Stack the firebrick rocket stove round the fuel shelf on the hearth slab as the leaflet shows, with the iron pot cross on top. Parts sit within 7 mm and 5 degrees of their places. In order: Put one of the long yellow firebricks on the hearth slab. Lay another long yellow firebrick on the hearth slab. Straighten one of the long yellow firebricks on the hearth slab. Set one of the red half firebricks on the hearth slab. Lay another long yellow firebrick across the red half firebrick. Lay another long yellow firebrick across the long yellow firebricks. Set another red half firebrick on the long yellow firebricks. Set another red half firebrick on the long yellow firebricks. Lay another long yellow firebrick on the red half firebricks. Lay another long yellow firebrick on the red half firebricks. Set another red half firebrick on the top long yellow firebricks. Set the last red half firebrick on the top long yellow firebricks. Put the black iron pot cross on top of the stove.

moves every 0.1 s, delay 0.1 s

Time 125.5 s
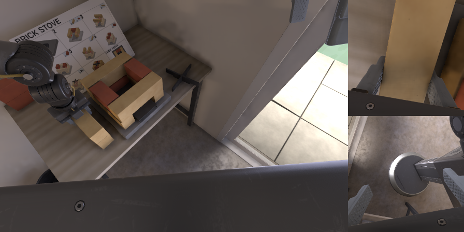C562 R550536303524589461483464408110e571458275 L411642324488599511567500575057e371540302

L500500500500500500490
L500500500501500500490
L500500500500500500490
L500499500
L500495500
L500489500
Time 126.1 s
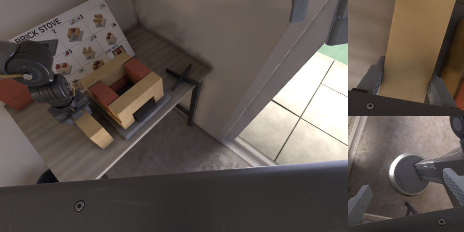C562 R550536303524589461483464408110e571458274 L411642324488599511567500575057e371540302

L501475501
L504461503501500500500
L509449506
L513439509e509459497
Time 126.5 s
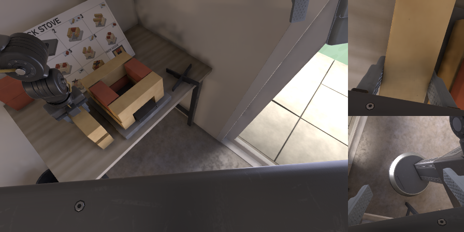C562 R550536303524589461483464408110e571458274 L412634324488599510566500575057e372533300

L518439517e516458501
L523445522e524460506
L529456528e534461512
L534463533e539465515
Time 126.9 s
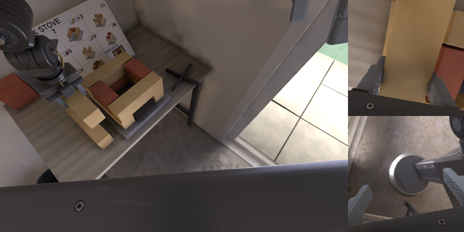C562 R550536303524589461483464408110e571458274 L418614331488599510566501575057e379518302

R502500499 L538471537e543476519
L540479537e544487522
L540486538e544494522
L540491539e546499522
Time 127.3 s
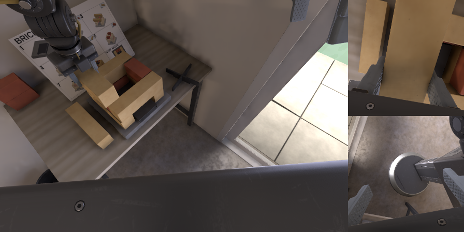C562 R550536303524589461483464408110e571458274 L431606344488599510566501575057e392512309

L540493539e548503521
L541494538e550503519
L540495537e552505517
L538496536e551507514
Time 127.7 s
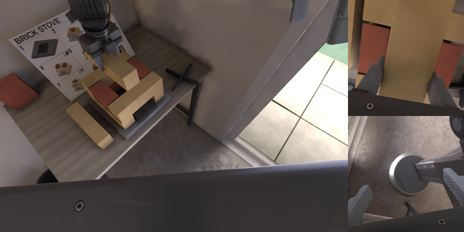C562 R550536303524589461483464408110e571458274 L449605361488599510567501575057e416514319

L533497532e548508511
L527497526e540507507
L518498517e528506504
L509498509e516503502
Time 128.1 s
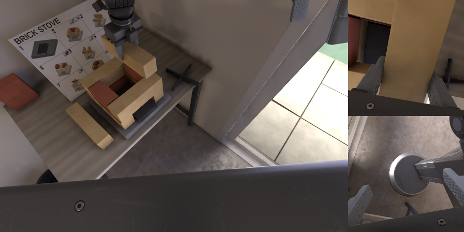C562 R550536303524589461483464408110e570458273 L461607374488599510567500574057e432519322

Le507501501
L500494499
hold
hold
